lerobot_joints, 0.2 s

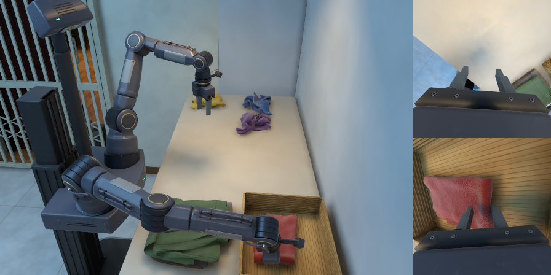R joints 27 78 58 26 -51 76 -5, 714 -297 49, 21 41 -89, 0 -91 -41, 40. L joints 49 16 62 95 -34 84 59, 418 277 282, 0 0 -100, 65 -76 0, 59. Torso joints 487. Base. Camera 586 -1086 973, -10 85 -52, 99 11 -1
{"right_j1.pos": 27.1, "right_j2.pos": 78.2, "right_j3.pos": 58.3, "right_j4.pos": 26.3, "right_j5.pos": -51.0, "right_j6.pos": 75.8, "right_j7.pos": -5.3, "right_grip.pos": 36, "left_j1.pos": 48.5, "left_j2.pos": 15.8, "left_j3.pos": 62.2, "left_j4.pos": 95.0, "left_j5.pos": -33.7, "left_j6.pos": 83.6, "left_j7.pos": 59.2, "left_grip.pos": 54, "t1.pos": 486.7, "forward.pos": 0.0, "left.pos": 0.0, "turn_left.pos": 0.0}

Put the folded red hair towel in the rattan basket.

{"right_j1.pos": 26.3, "right_j2.pos": 76.3, "right_j3.pos": 56.3, "right_j4.pos": 26.7, "right_j5.pos": -52.7, "right_j6.pos": 76.2, "right_j7.pos": -4.5, "right_grip.pos": 36, "left_j1.pos": 48.6, "left_j2.pos": 15.8, "left_j3.pos": 62.2, "left_j4.pos": 95.0, "left_j5.pos": -33.7, "left_j6.pos": 83.6, "left_j7.pos": 59.2, "left_grip.pos": 54, "t1.pos": 486.7, "forward.pos": 0.0, "left.pos": 0.1, "turn_left.pos": 0.0}
